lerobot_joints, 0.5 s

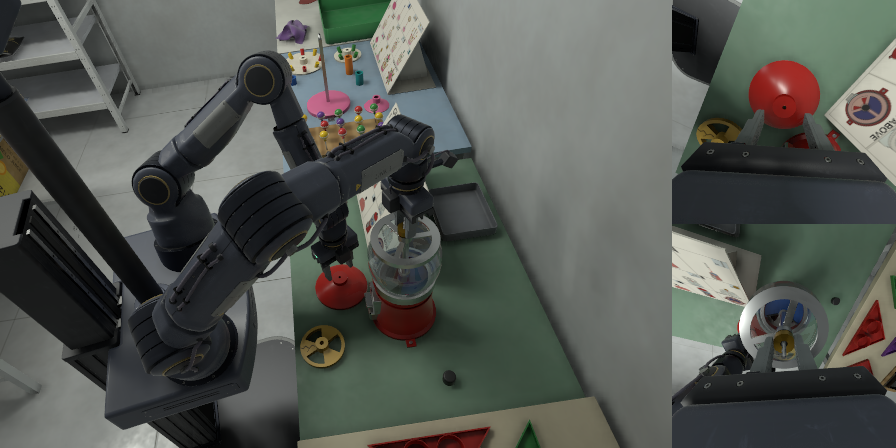R joints -12 40 14 75 -28 75 -159, 530 -85 344, 0 0 -100, 20 -98 0, 29. L joints -16 58 5 108 -51 30 -3, 399 37 92, 0 -1 -100, 94 34 0, 56. Torso joints 579. Base. Camera 299 -638 1050, 11 65 -75, 96 -27 -10
{"right_j1.pos": -11.7, "right_j2.pos": 40.4, "right_j3.pos": 13.7, "right_j4.pos": 75.4, "right_j5.pos": -28.1, "right_j6.pos": 75.4, "right_j7.pos": -158.9, "right_grip.pos": 26, "left_j1.pos": -16.5, "left_j2.pos": 58.4, "left_j3.pos": 5.2, "left_j4.pos": 108.4, "left_j5.pos": -51.0, "left_j6.pos": 30.2, "left_j7.pos": -2.7, "left_grip.pos": 51, "t1.pos": 579.1, "forward.pos": 0.0, "left.pos": 0.0, "turn_left.pos": 0.0}

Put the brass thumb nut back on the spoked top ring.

{"right_j1.pos": -15.7, "right_j2.pos": 40.0, "right_j3.pos": 7.0, "right_j4.pos": 75.5, "right_j5.pos": -24.1, "right_j6.pos": 73.8, "right_j7.pos": -127.4, "right_grip.pos": 0, "left_j1.pos": -16.4, "left_j2.pos": 58.4, "left_j3.pos": 5.2, "left_j4.pos": 108.4, "left_j5.pos": -50.9, "left_j6.pos": 30.2, "left_j7.pos": -2.7, "left_grip.pos": 51, "t1.pos": 579.1, "forward.pos": -0.1, "left.pos": 0.0, "turn_left.pos": 0.0}
